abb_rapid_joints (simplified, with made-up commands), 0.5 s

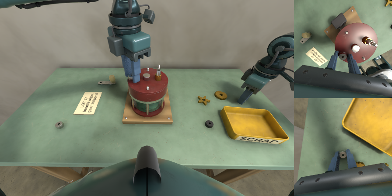R joints 114 69 -116 102 -83 85 -6, 437 -380 15, 0 -1 -100, -59 81 0, 22. L joints 118 22 -96 98 -64 92 -155, 406 44 150, 1 0 -100, -76 -64 0, 30. Torso joints 248. Base. Head 0 46. Camera 110 0 357, 70 0 -72, 0 -100 0
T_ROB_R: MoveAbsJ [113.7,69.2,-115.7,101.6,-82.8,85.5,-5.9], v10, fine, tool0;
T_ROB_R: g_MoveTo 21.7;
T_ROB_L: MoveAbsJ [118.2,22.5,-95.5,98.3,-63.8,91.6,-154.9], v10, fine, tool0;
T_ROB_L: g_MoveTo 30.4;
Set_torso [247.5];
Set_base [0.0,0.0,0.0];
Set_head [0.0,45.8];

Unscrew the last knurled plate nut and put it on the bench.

T_ROB_R: MoveAbsJ [114.3,69.1,-115.3,101.6,-82.4,86.4,-5.8], v20, fine, tool0;
T_ROB_R: g_MoveTo 33.7;
T_ROB_L: MoveAbsJ [124.7,21.2,-103.4,97.8,-58.3,86.6,-101.7], v80, fine, tool0;
T_ROB_L: g_MoveTo 0.0;
Set_head [0.0,45.7];
